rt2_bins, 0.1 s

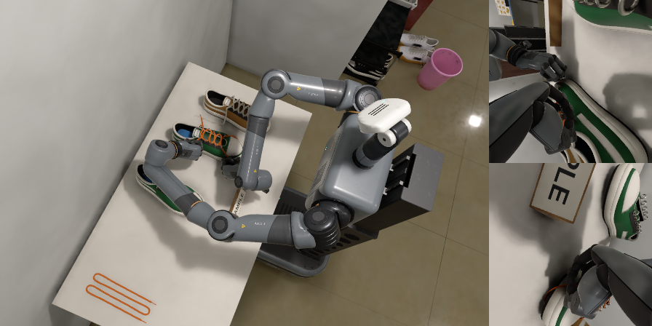R 424 -2 29, 32 -78 -55, 74 56 -37, 0, tips 17 38 108, 24 50 110, 6 44 75, -13 40 67. L 585 19 89, 19 -75 -63, 97 4 24, 0, tips 17 -40 108, 24 -49 109, 6 -45 64, -14 -43 56. Base. Camera 324 526 1452, 3 -35 -93, -92 -38 11

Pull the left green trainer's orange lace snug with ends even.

0 128 128 128 129 129 128 255 128 130 126 128 126 127 128 127 127 128 128 126 128 128 128 128 128 128 255 128 128 128 128 128 128 128 128 128 128 128 128 128 128 128
